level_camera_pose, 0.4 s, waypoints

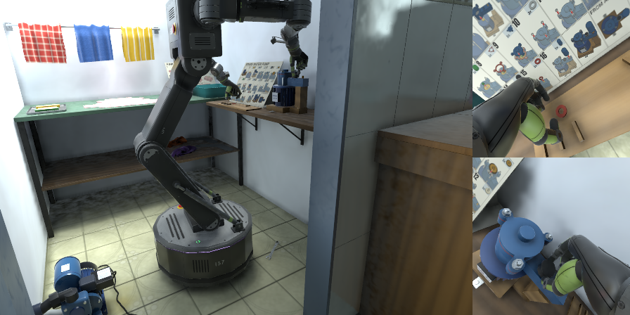R 312 69 1554, 0 100 0, 66 0 75, 17, tips 14 23 124, 16 68 125, 6 43 69, -10 40 61, -21 40 55. L -27 234 1906, -1 100 1, -86 0 -51, 23, tips 16 -21 106, 17 -73 107, 6 -44 74, -10 -41 66, -21 -39 60. Base. Camera 1027, -1 32 95, 100 3 0
R578517638500600500566500575017t500500500i500500500m500500500r500500500l500500500 L493559727499600501414500449023t500500500i500500500m500500500r500500500l500500500 B500500500

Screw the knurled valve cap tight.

R578517638501600500600499500002t503511498i501490498m500500496r500501496l500500497
